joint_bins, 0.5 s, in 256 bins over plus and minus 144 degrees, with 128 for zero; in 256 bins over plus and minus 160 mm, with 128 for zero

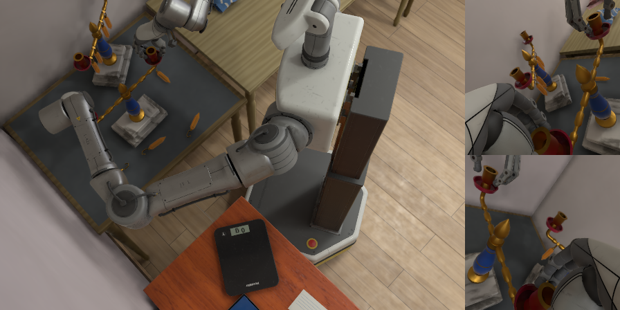R joints 77 55 -85 127 42 -70 84, 603 -86 293, 0 -1 -100, 97 26 -1, 38, tips 14 24 134, 25 78 136, 7 77 136, -11 78 131. L joints 67 54 -59 90 94 -59 -19, 725 191 295, -1 1 -100, -45 89 1, 38, tips 14 -24 134, 25 -77 135, 7 -78 136, -11 -78 132. Torso joints 806. Base. Camera -29 705 1702, 17 -34 -92, -95 -31 -7

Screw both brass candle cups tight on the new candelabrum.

139 131 119 120 166 158 65 93 128 128 128 128 128 128 128 128 127 128 128 128 125 128 124 139 93 122 185 91 128 128 128 128 128 128 128 128 128 128 128 128 130 128 128 128
